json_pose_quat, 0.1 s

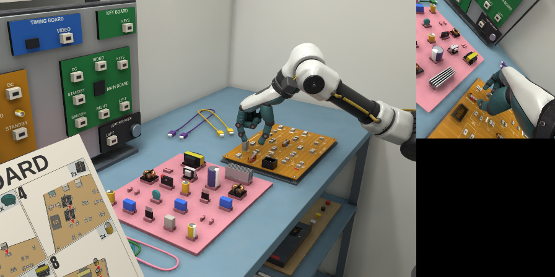R 495 -389 73, 0 0 -100, 99 -16 0, 14, tips 15 26 124, 15 67 125, 7 44 74, -10 40 66, -21 39 59. Base. Camera 420 589 489, 17 -90 -40, -98 -20 3
{"arm": {"position": [0.495, -0.389, 0.073], "rotation": [0.001, 0.760, 0.650, 0.002], "gripper": 0.014, "thumb": [0.015, 0.026, 0.124], "index": [0.015, 0.067, 0.125], "middle": [0.007, 0.044, 0.074], "ring": [-0.010, 0.040, 0.066], "little": [-0.021, 0.039, 0.059]}, "base": [0.000, 0.000, 0.000]}

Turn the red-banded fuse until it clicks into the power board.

{"arm": {"position": [0.493, -0.383, 0.063], "rotation": [0.000, 0.809, 0.588, 0.002], "index": [0.015, 0.068, 0.126]}}
